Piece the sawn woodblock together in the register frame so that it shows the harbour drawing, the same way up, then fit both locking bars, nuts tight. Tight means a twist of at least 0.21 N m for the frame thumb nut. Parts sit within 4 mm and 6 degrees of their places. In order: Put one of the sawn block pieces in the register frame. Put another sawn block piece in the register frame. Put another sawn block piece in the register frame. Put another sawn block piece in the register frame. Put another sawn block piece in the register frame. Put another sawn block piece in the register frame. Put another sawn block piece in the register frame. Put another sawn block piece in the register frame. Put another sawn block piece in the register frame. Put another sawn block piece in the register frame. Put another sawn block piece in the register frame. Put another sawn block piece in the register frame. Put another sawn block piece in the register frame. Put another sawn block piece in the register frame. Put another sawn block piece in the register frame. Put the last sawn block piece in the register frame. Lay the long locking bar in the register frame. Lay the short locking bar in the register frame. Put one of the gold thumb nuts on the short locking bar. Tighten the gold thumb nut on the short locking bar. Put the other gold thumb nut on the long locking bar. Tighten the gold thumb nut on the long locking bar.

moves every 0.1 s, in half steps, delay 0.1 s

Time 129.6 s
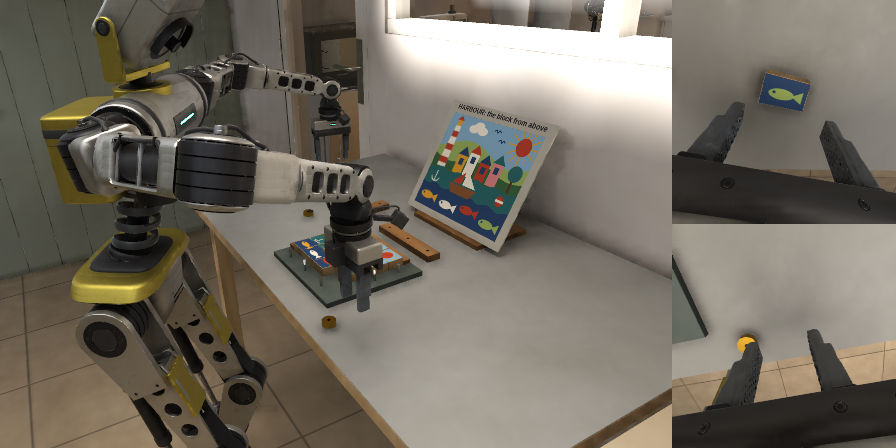C525 R501634451500600500551500414045e463553395 L488637655500600500405500470075e424563629

L506554495
L502552498
L502540500
L500526500
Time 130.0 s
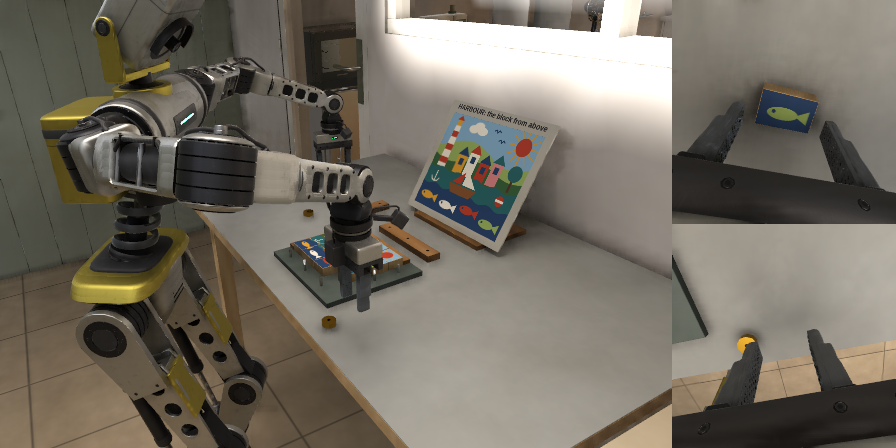C525 R501634451500600500551500414045e463553395 L489648654499600500404499470075e428565628

L500512500
L500504500
hold
L500500500500500500477
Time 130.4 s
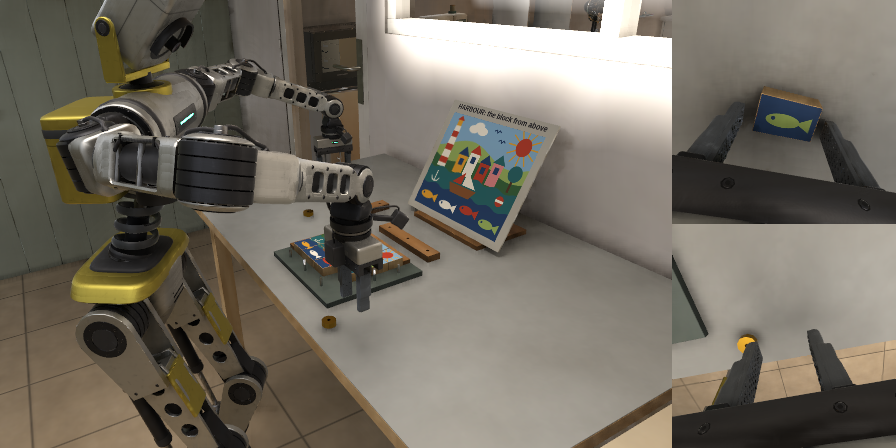C525 R501634451500600500551500414045e463553395 L489650654500600500404500470075e429566628

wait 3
L500500500
hold
hold
L500476500
